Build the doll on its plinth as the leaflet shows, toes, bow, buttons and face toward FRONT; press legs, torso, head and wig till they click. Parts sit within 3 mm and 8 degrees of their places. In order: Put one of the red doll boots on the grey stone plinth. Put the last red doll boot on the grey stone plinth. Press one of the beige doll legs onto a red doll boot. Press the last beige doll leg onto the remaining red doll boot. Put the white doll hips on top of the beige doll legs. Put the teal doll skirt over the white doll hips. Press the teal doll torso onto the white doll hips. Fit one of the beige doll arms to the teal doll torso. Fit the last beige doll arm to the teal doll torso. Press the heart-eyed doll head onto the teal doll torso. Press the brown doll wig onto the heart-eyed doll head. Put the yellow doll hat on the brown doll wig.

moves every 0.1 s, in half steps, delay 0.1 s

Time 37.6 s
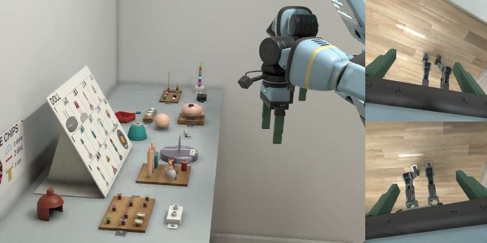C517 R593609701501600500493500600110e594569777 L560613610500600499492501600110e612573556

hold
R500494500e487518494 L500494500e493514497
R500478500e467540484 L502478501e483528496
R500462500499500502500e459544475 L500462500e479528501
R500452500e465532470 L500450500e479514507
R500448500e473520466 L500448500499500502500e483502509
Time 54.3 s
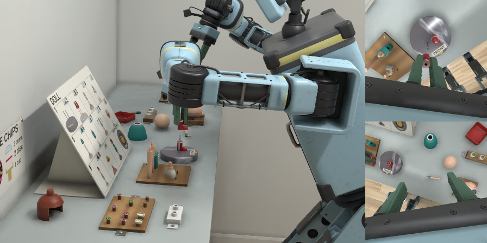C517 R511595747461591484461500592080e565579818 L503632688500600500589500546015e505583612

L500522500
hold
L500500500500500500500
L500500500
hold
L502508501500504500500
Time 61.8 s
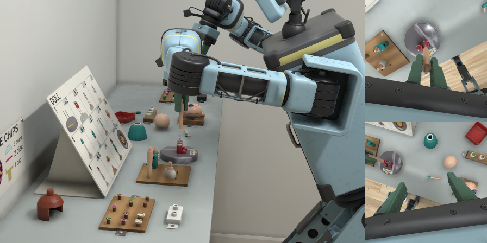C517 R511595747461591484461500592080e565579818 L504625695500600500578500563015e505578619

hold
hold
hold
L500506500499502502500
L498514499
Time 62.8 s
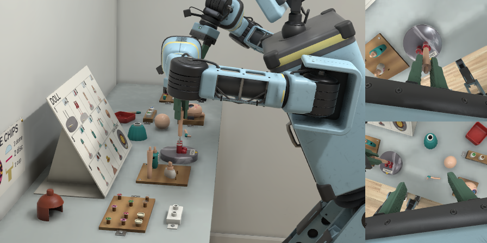C517 R511595747461591484461500592080e565579818 L503630695499600499579501561015e505580619

hold
hold
hold
L500510500
L500518500
L500518500
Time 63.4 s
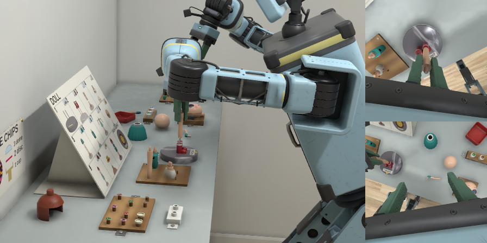C517 R511595747461591484461500592080e565579818 L503632695499600499579501561015e505581619

L500514500
L501514498
L501514498
L500514500
hold
hold
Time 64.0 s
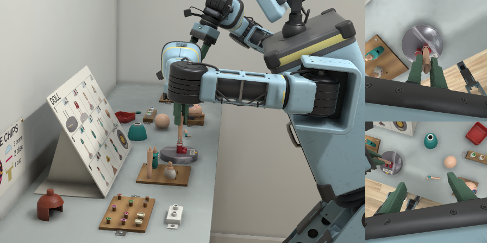C517 R512595747461591484461500592080e565579818 L503634695499600500579501561015e505583618

L500506500
L500498500
L500496500
hold
hold
L500498500
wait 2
L500500500500500500510
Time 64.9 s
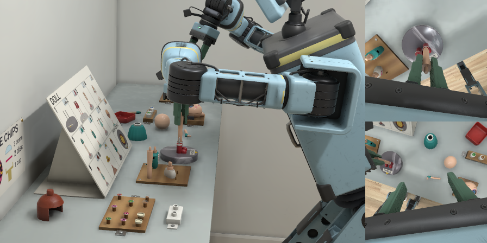C517 R511595747461591484461500592080e565579818 L503634695499600500579501561015e505583618

L500500500500500500508
hold
L500500500
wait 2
L500484500
L500464500
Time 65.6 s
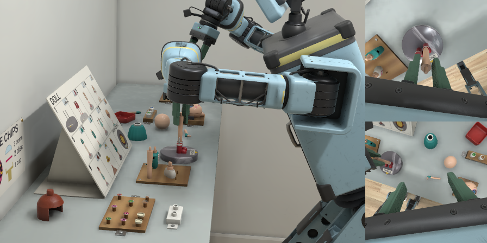C517 R511595747461591484461500592080e565579818 L503634695499600500579501561023e505583618

L500440500
L496426492500494500504
L484446462500468500500
L471478428498440499500
L462500406500424497500e510498413
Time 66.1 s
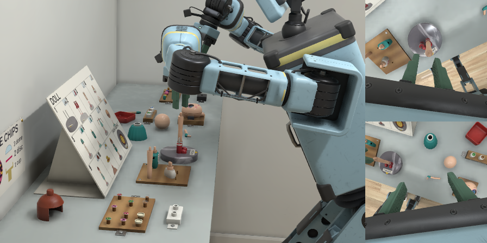C517 R511595747461591483461500592080e565579818 L502619691499600500572501570027e506576615

L457510397500416500500e516500406
L456514395500414500500e521504409
L457514397498412499500e526506413
L457512397500414500500e531508417
L457516399500416500500e533508424
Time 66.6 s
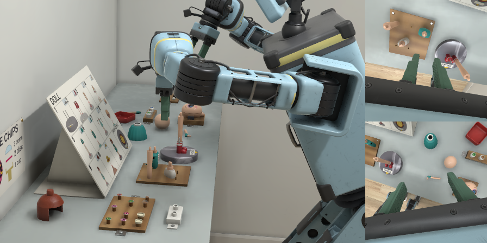C517 R511595747461591483461500592080e566579818 L490621664500600500501500600027e510576591

L463522412498426499500
L471526431498442499500
L483532461500466500500
L493534487500488500500
L500522497
